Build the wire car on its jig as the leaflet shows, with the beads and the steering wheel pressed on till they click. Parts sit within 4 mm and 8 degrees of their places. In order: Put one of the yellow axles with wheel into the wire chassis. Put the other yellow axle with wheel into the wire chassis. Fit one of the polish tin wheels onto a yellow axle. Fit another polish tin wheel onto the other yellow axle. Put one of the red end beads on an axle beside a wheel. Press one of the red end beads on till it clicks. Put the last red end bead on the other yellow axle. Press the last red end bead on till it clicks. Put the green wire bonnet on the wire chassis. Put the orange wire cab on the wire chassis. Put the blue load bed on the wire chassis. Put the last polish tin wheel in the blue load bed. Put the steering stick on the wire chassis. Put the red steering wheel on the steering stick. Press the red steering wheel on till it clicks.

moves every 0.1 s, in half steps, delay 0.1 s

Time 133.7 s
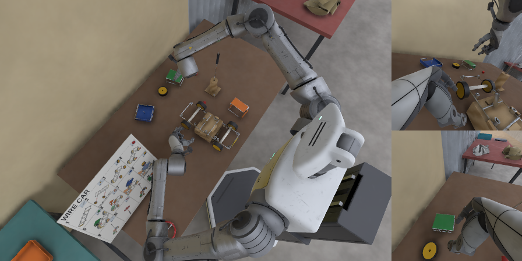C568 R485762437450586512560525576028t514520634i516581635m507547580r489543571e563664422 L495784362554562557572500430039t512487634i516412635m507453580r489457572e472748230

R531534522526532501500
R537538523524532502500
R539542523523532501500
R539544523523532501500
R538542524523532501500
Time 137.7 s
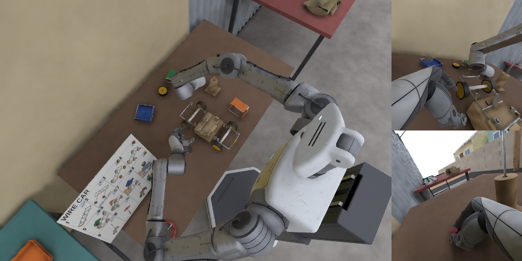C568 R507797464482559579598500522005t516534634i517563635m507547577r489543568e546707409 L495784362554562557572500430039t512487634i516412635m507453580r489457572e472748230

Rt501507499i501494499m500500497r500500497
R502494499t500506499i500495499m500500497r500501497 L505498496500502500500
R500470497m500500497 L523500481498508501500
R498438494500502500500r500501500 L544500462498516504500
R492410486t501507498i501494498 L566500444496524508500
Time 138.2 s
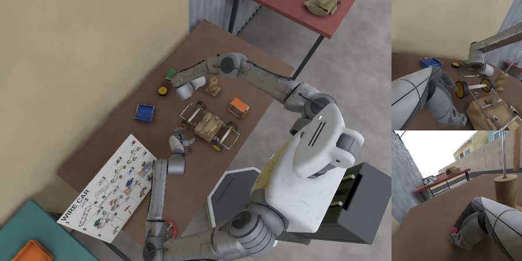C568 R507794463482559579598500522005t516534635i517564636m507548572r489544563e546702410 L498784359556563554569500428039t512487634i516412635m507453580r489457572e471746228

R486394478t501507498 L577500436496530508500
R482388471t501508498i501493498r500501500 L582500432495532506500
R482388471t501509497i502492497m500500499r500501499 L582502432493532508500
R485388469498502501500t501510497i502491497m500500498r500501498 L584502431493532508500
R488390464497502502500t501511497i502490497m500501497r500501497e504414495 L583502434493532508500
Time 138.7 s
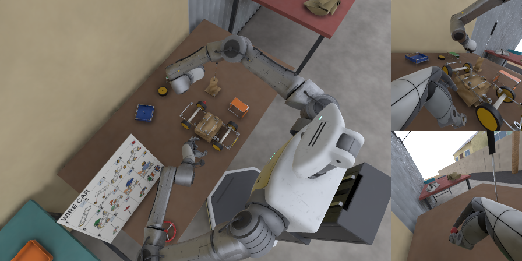C568 R504770458483559579598500522005t516534634i517564636m507548571r489546563e547684413 L515785344562568539552501414039t512487634i516412636m507453580r489457572e468740222

R505400449491502504500t501512497i501489497 L577500446495530506500
R525418432483504507500t501512496i501488496 L565500460496524505500
R548446420474506512500t501512497 L547500486497514502500
R563474414469508515500t501511497 L529500506
R572492412466508515500 L514498512
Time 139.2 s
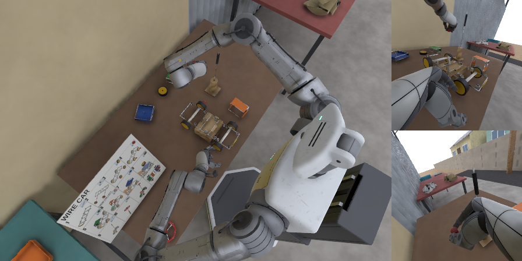C568 R508747441480568570598510519005t516535634i517563636m507549568r489547561e557660418 L533785332565573523532500405039t512487634i516412636m507453580r489457572e466738223

R575502413466510515500t501512496i502489496m500500499 L505498506
R575504413466508515500 Li500499500
R577504412465508516500
R577504412463508514500 Li500498500
R577504412463508514500e568498529
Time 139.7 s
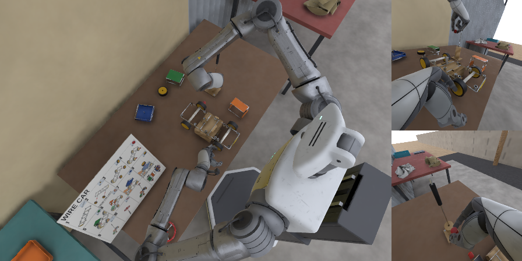C568 R526748417472582550596528507005t516535634i517563635m507549567r489547561e575657427 L533785334565573522532500405038t512487634i516412635m507453580r489457572e466738224

R575506413465508516500e569500526 Li500498500
R575506413465508516500e572506527
R577508412463508514500e572512527
R576508414462508516500 Li500498500
R572518425462508516500
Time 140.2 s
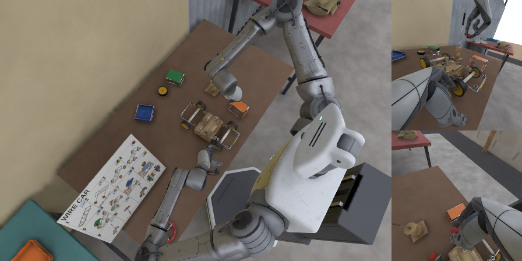C568 R545750394463589527591541491005t516535634i517563635m507549567r489547561e592658433 L533785334565573522532500405039t512487634i516412635m507453580r489457572e466738224

R565528440463506517500 Li501497500
R558542460463506517500
R551550478460508517500
R545562494460508517500
R541570505461506518500 Li500497500
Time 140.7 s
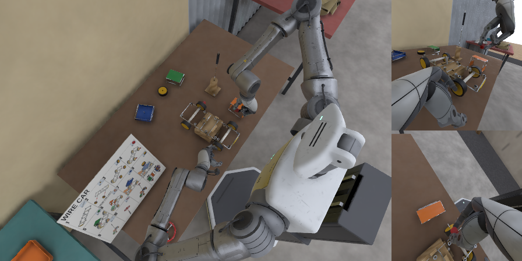C568 R559760382451587501583548471005t516535634i517563635m507549567r489547561e618668438 L533785334565573522532500405039t512487634i516412635m507453580r489457572e466738224

R535574514463506520500e604540493
R531576519464508519500
R526580518466508518500 Li500496500
R517580513470506517500
R497566502481504511500
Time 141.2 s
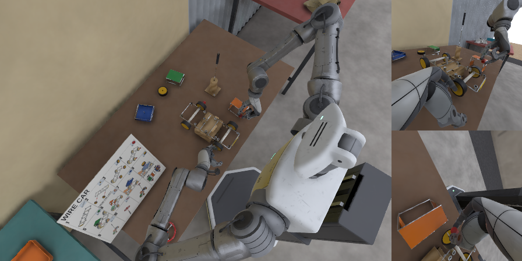C568 R566779385438575479574547451005t516535634i517563635m507549567r489547561e638679437 L533785334565573522532500405039t512487634i516412635m507453580r489457572e466738224

R480546493
R480524490
hold
Rt501508498i500493498
Rt501505499i500496499m500500502r500500501 Li501496500
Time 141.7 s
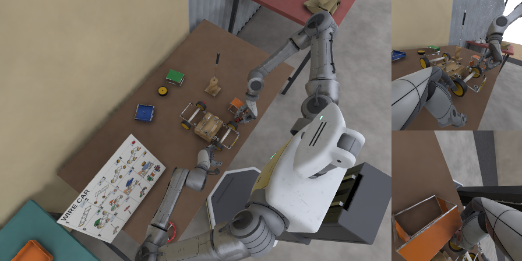C568 R563787384435572475571546448005t516535634i517563635m507549567r489547561e634685438 L533785334565573522532500405039t512487634i516412635m507453580r489457572e466738224

Rm500499503r500499502
R496500498m500499503
R492498499500498500500t501506499m500499502r500499502
Li501496501
R498498497
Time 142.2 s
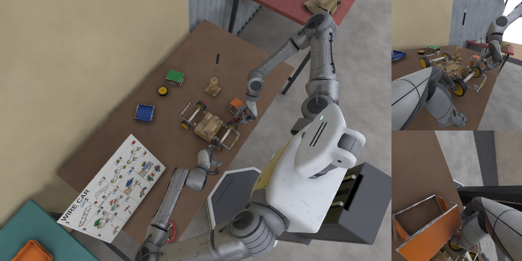C568 R562787384435572475572547448005t516534634i517564636m507547571r489545563e633685438 L533785334565573522532500405039t512487634i516411635m507453580r489457572e466738224

R498500491
R496500491
R496498491 Li501496500
R496498491
R495498489
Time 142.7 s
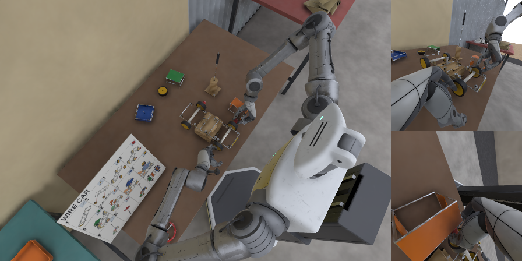C568 R561787382435572475572546448005t516534634i517564636m507547571r489545563e631686438 L533785334565573522532500405039t512487634i516412636m507453580r489457572e466738224

R495500489
Li501496499
hold
hold
R500498497 Li500496500
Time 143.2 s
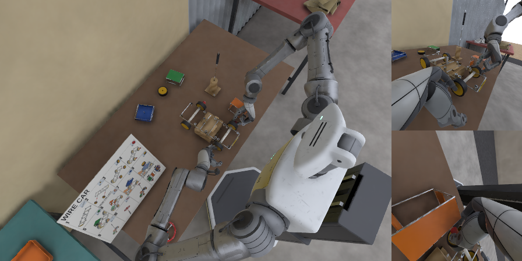C568 R560787381435572475572546448005t516534634i517564636m507547571r489545563e630686439 L533785334565573522532500405039t512487634i517411635m507453580r489457572e466738224

Rt501504499i501496499m500500501
Rt500501500i500499500
Rt500499500i500501500m500500499
Rm500500499
Rt500499500i500501500 Li501496501
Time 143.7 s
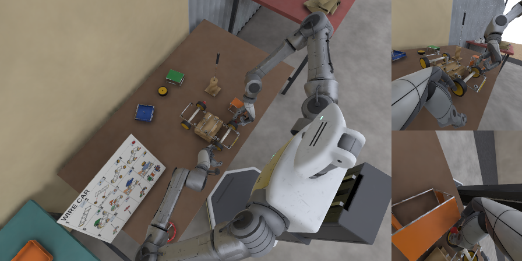C568 R560787381435572475572546448007t516533635i517565636m507547571r489545563e630686439 L533785334565573522532500405039t512487634i516411635m507453580r489457572e466738224

Rt500499500
Rt499497500i499503500
Rt499494500i499507500m500500502r500499502
Rt499492500i500510500r500499505
Rt499492500i500510500m500498505r500499506
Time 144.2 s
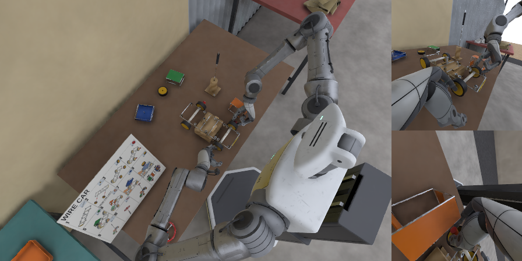C568 R560787381435572475572546448014t515529635i516571636m507547572r489545565e630686439 L533785334565573522532500405039t512487634i516411636m507453580r489457572e466738224

Rt499495500m500498505
Rt500498500m500500506r500499503
Li500496500
Rr500500501
Rm499501501
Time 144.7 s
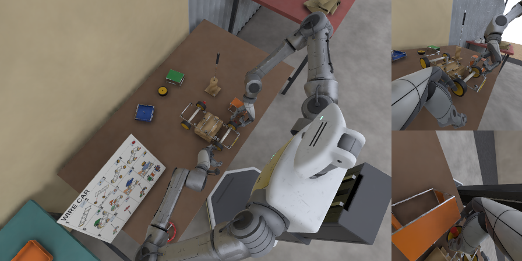C568 R560787381435572475572546448024t514523634i516579636m507546579r489543571e630686439 L533785334565573522532500405039t512487634i516411636m507453580r489457572e466738224

hold
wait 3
Li501496499
hold
hold
hold
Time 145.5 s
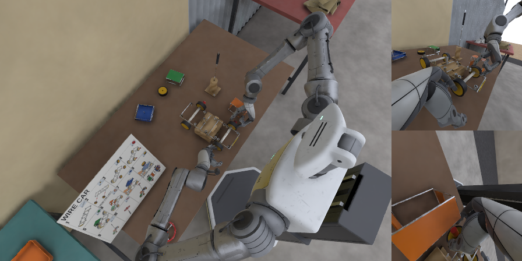C568 R560787381435572475572546448024t514523634i517579636m506547580r489543571e630686439 L533785334565573522532500405039t512487634i516411635m507453580r489457572e466738224

hold
R501498502 Li501497501
R505494516
R508488531
R497480537
R483476535 Li500496500
R481482519
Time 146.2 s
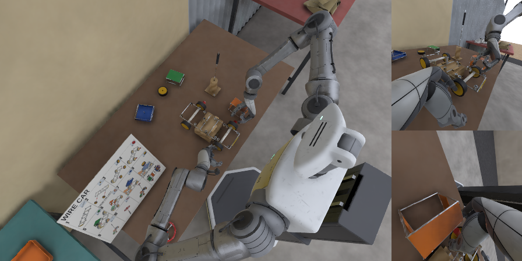C568 R559784387435572475572546448024t514523634i517579636m506547580r489544571e633683438 L533785334565573522532500405039t512487634i516411635m507453580r489457572e466738224

R491492504
R496498495
R497498492e487496502
R496498491 L504498502
R495498489 L506500505
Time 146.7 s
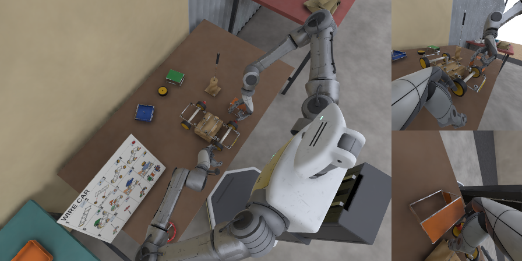C568 R557783388435572475572546448024t514523634i517579636m506547580r489544571e632683438 L533785334565573522532500405039t512487634i516411635m507453580r489457572e466738224

R492498486 L510498507
R491498484 L510498507
Ri497501500 Li502492501
Ri497502500 L510500503i503490501
Li503489501
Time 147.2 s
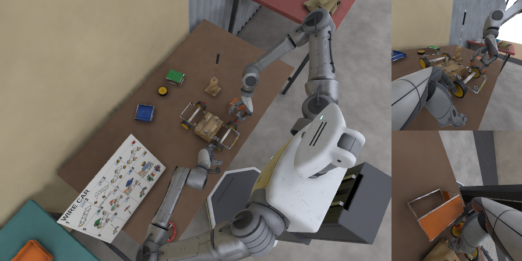C568 R556782387436573475572546449023t514523634i519577636m506547580r489544571e630682438 L533785335565573522533499406036t512487634i515416635m507453580r489457572e467739224

Ri496503500 Li503488501
Li504487501
R495500494t499497500i495507500 L507498500i504486501
R500500500t499494499i494512499 L505498496i504485501
R509488506t499491500i494516499 L500496490i504485500
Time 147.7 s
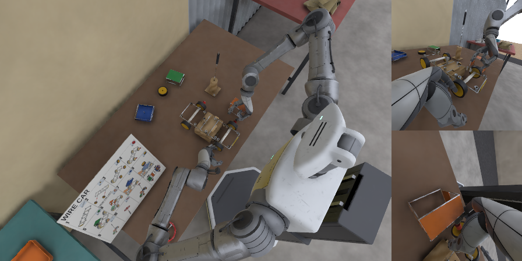C568 R556783388436572475573547449028t513520634i517581635m506547580r489544571e631682438 L533785334565573522533499406038t512487634i516414636m507453580r489457572e467739224

R520470510t498490500i494519499 L493490480i503486500
R516452508501492502500t498489500i498517499 L493488460i502488499
R497442500504478499500t498489499i502507500 L500490433i502495499
R479440488506466498500t498489500i503504501 L507496411500502500500i498508500
R469446481508462497500t498489500i503505501 L511498403i497511500
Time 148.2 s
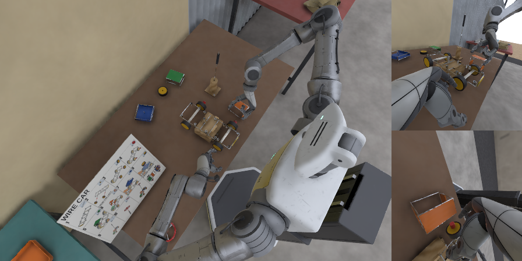C568 R558771388439573468578547460056t511503634i515602635m506547580r489544571e633676437 L533784322565573522532500405044t512487634i519402635m507453580r489457572e467731212

R465450479508460497500t498490500i501507500 L514498411i497509500
R466452480508460497500t499491499i501508499 L514498425
R467452482508462497500 L511498450
R467452482509462498500e430478502
R467452482507460500500e433476500
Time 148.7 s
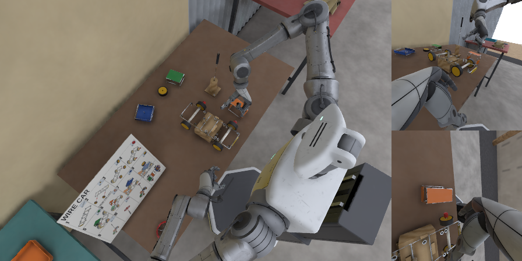C568 R550760383453577456587547489073t509490633i516613634m506547580r489544571e621674439 L535783306565573522532500405039t512487634i516411635m507453580r489457572e470724199

R468454484507460500500e433476497
R472454489508462501500
R472452493510462503500
R478454501511462505500
R482454509510462507500
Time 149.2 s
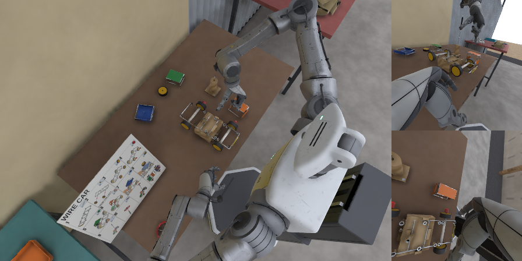C568 R543747381471580448584548526074t509490633i516613634m506547580r489544571e605666437 L535783306565573522532500405039t512487634i516411635m507453580r489457572e470723199

R485456516510464510500
R489458523509464513500
R492460530512466516500
R497462537510466517500
R498462541511468519500
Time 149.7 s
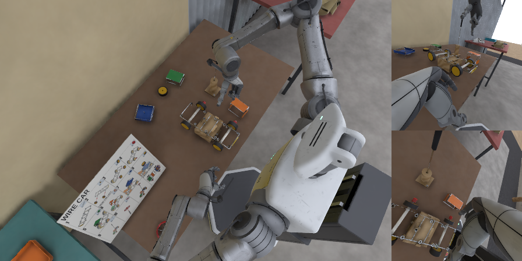C568 R540737387478582447565553555074t509490633i516613634m506547580r489544571e608660436 L535783306565573522532500405039t512487634i516411635m507453580r489457572e470723199

R500464544511468519500
R498466544511466519500
R495470544512466516500e532484494
R487474539512466513500e518486494 L502500499
R483478535513466511500e508490497
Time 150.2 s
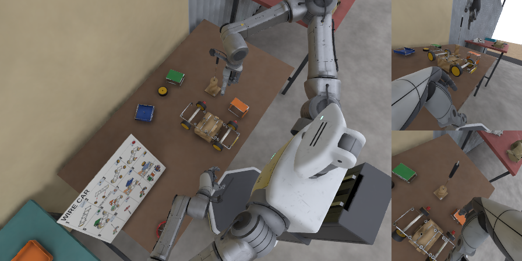C568 R538729399481584449536555576074t509490633i516613634m506547580r489544571e617656435 L535783306565573522532500405039t512487634i516411635m507453580r489457572e470723199

R479482533516464508500
R477486529516464505500
R473490525517464503500
R470492520517466500500
R467496519519466499500
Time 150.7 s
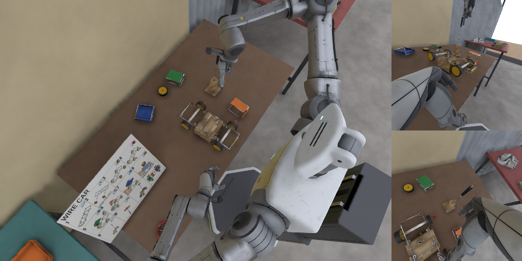C568 R532726407494590456508544589074t509490633i516613634m506547580r489544571e613654435 L535784306565573522532500405039t512487634i516411635m507453580r489457572e470723199

R466498518519466499500
R466502518520466497500
R465504516520466497500
R463508517521466495500
R461512518521466495500e452494493
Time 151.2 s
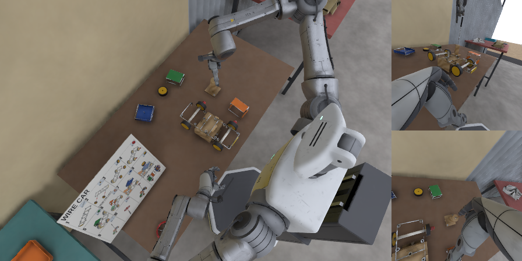C568 R523727412508596472480529594074t509490633i516613634m506547580r489544571e603654434 L535784306565573522532500405039t512487634i516411635m507453580r489457572e470723199

R460514520522468493500
R460518520522468493500
R458522521522468493500
R458526524522468493500
R458528524524470492500
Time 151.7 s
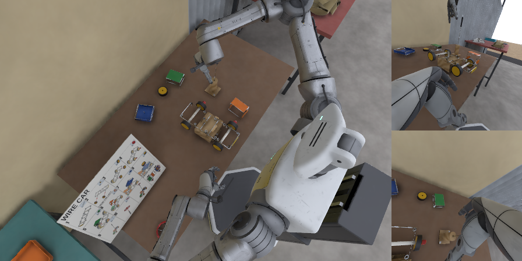C568 R512733419520598495455514588074t509490633i516613634m506547580r489544571e591654432 L535784306565573522532500405039t512487634i516411635m507453580r489457572e470723199

R457532522526470491500
R455536523526470491500
R453542524525470489500
R452548525525472489500
R450552527526472488500
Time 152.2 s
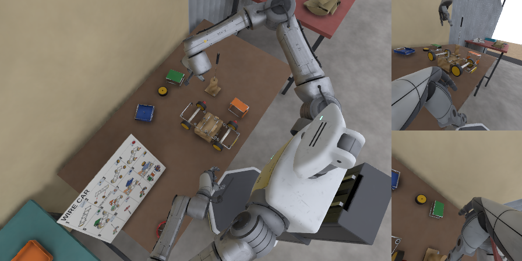C568 R500743426528593522434502575074t509490633i516613634m506547580r489544571e577658428 L535784306565573522532500405039t512487634i516411635m507453580r489457572e470723199

R450560529526474488500
R446568532528474487500
R445576533528476487500
R442578533529476486500
R443580534529476486500
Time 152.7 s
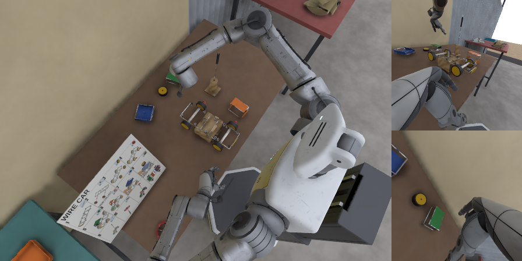C568 R486760436532581550419496559074t509490633i516613634m506547580r489544571e559670421 L535784306565573522532500405039t512487634i516411635m507453580r489457572e470723199

R443580534529476489500
R451574531527476490500
R457564526523480491500
R471542519515486494500
hold
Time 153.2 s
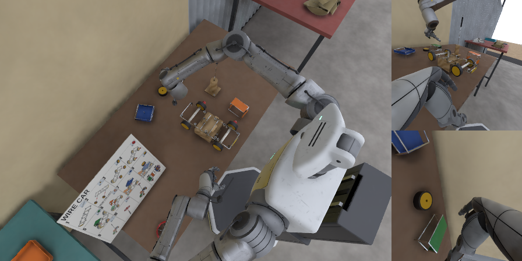C568 R473776444530565570410495543074t509490633i516613634m506547580r489544571e546685412 L535784306565573522532500405039t512487634i516411635m507453580r489457572e470723199

R501502502
hold
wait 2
R503500500
R504500502
R504500502
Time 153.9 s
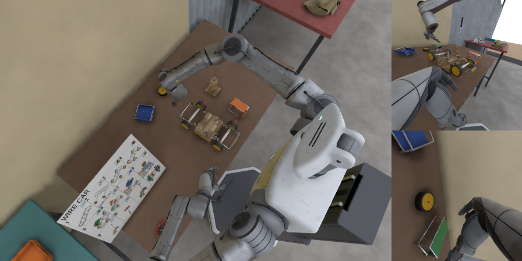C568 R473776444529565571409494542074t509490633i516613634m506547580r489544571e546685412 L535784306565573522532500405039t512487634i516411635m507453580r489457572e470723199

hold
hold
R504502502
R508518511
R514534522502500499500
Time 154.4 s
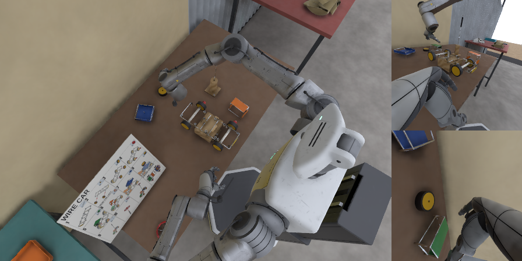C568 R473778445529565571409494542074t509490633i516613634m506547580r489544571e546687412 L535784306565573522532500405039t512487634i516411635m507453580r489457572e470723199

R516544533
R515544534
R516540528
R513528521
R508514511
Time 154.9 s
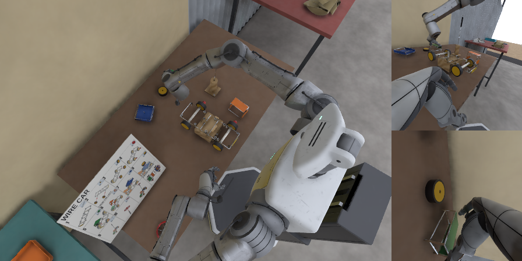C568 R476789452529564571409495542074t509490633i516613634m506547580r489544571e547695412 L535784306565573522532500405039t512487634i516411635m507453580r489457572e470723199

hold
hold
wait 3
R503496500
hold
hold
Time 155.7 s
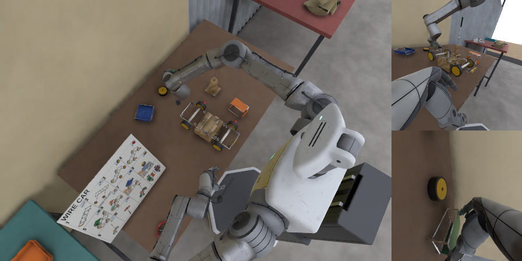C568 R477789453529564571409495542074t509490633i516613634m506547580r489544571e547695413 L535784306565573522532500405039t512487634i516411635m507453580r489457572e470723199

hold
Rt501505501i500496501
Rt501507501i500495502
Ri500496501
Rt501504500i500494500
Rt501503500i500499500
Rt501503500i500500499
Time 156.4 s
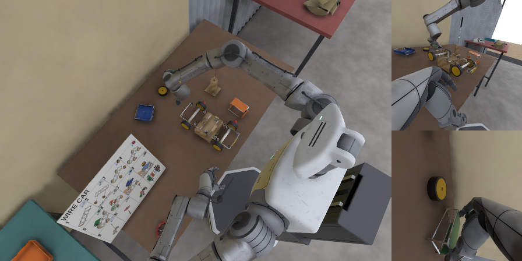C568 R477789453529564571409495542061t510498634i517604636m506547580r489544571e547695413 L535784306565573522532500405039t512487634i516411635m507453580r489457572e470723199

Rt501504500i500497500
Ri500496500
Rt500501500i499500500
Rt500508501i500493501m500500499r500500499
Rt500516501i500484502m501500496r500500497
Rt500521501i501479502r500500497
Rt500520500m500500497r500500497
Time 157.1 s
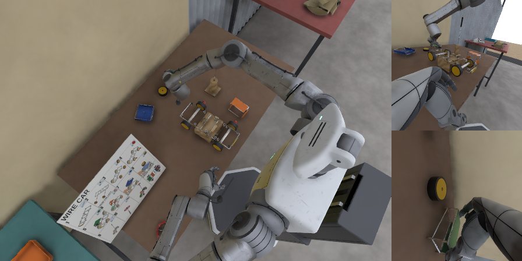C568 R477789453529564571409495542057t511502634i516602636m507547577r489544569e547695413 L535784306565573522532500405039t512487634i516411635m507453580r489457572e470723199

Rt500521500i501479501m500500497r500500497
Rt500521500m500500497r500500497
Rt500521500m500500497r500500497
Rt500521500m500500497r500501497
Rt500511500i500490501m500500499r500500499
Rt500499500i500500501m500500502r500500502
